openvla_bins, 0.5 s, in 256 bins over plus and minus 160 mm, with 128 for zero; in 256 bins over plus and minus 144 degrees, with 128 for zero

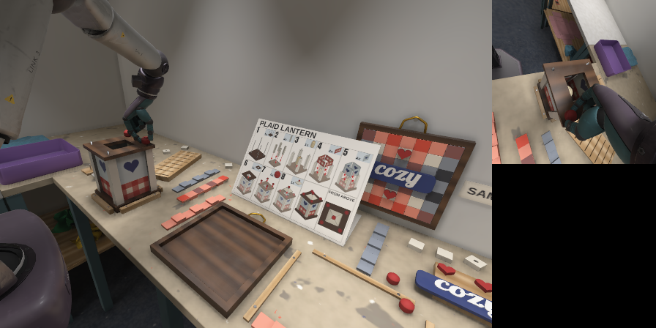R -334 -85 763, 22 89 39, -97 20 10, 10, tips 16 29 124, 15 64 125, 6 44 64, -9 41 57, -21 40 52. Base. Camera 466, 4 -91 -41

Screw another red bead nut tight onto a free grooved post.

129 128 129 126 177 151 0 128 128 128 128 128 128 128 129 128 128 130 127 128 129 127 128 128 128
